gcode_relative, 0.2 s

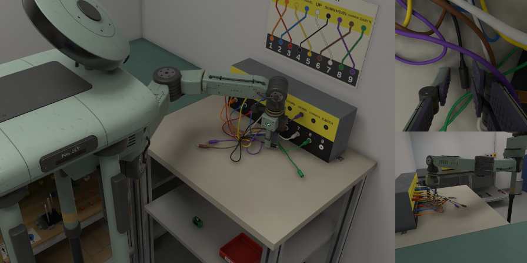R 811 -68 34, 18 12 -98, 95 23 21, 26. Base. Camera -312 -833 997, 57 58 -58, 73 -68 3

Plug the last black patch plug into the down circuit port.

G91 G1 X4.0 Y0.7 Z-4.7 A0.1 B-0.1 C0.7 S26.0
